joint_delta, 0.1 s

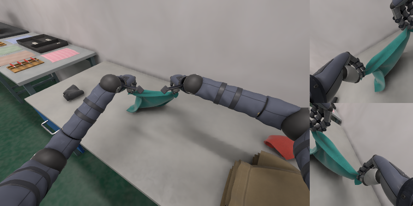R joints 78 33 -82 91 32 -56 56, 697 -99 967, 35 1 -94, 91 24 34, 0, tips 16 38 125, 20 54 126, 4 53 126, -12 47 122, -28 49 110. L joints 49 20 -36 92 19 -69 23, 696 116 968, 35 -1 -94, -91 24 -34, 1, tips 14 -41 123, 21 -57 125, 4 -56 125, -12 -50 122, -27 -52 109. Torso joints 670. Base. Head 0 42. Camera 134 0 1388, 74 0 -67, 0 -100 0

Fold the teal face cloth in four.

R490519503547506471511499t500517494i500487495m500495497r500501500l500500500 L478513504548506463511499t503488495i499509497m500505498r500500500l500500500 B500500500
